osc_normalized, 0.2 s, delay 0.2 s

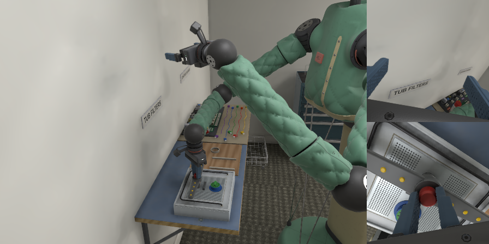R 741 17 119, 0 -1 -100, 35 -94 1, 24. L 781 117 698, 38 -92 -7, -91 -39 13, 110. Camera 936 1116 884, -12 -90 -41, -98 17 -7

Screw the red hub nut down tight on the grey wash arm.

[0.000, -0.003, 0.000, -0.007, -0.005, -0.647, 1.00, 0.000, -0.001, 0.000, 0.000, 0.000, 0.000, -1.00]
